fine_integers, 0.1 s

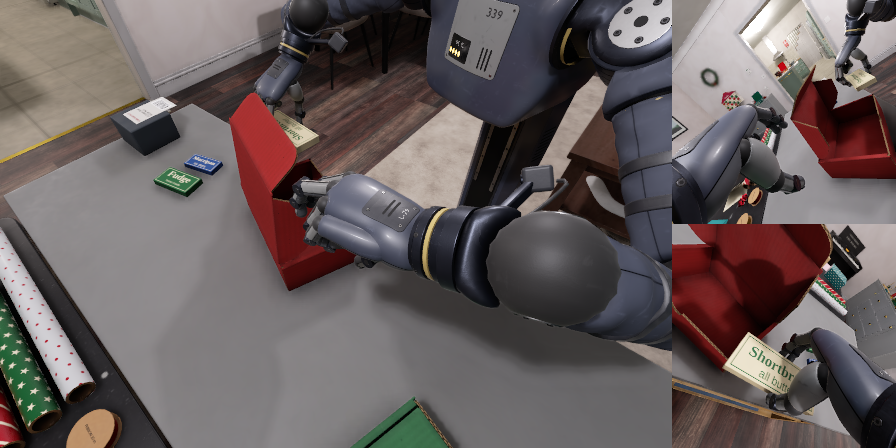R 453 -176 123, 0 0 -100, 98 20 0, 52, tips 15 11 124, 24 78 125, 7 78 125, -10 43 56, -22 41 51. L 546 206 226, 20 -49 -85, -33 78 -53, 75, tips 15 -1 124, 24 -92 126, 6 -91 125, -10 -40 66, -21 -39 60. Base. Camera 659 429 526, -30 -58 -75, -86 50 -5
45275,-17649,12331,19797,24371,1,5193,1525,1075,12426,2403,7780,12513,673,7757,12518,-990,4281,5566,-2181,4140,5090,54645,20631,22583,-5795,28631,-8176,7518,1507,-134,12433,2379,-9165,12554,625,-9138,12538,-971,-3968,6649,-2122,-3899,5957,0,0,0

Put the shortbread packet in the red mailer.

45446,-11351,12235,21454,22926,-13,3710,1607,2882,12218,2260,6906,12405,636,6772,12301,-1004,4225,5576,-2141,4141,5088,54650,20673,22567,-5796,28629,-8195,7551,1447,-64,12460,2374,-9199,12546,621,-9156,12539,-975,-3971,6653,-2104,-3898,5940,-2,-4,-2
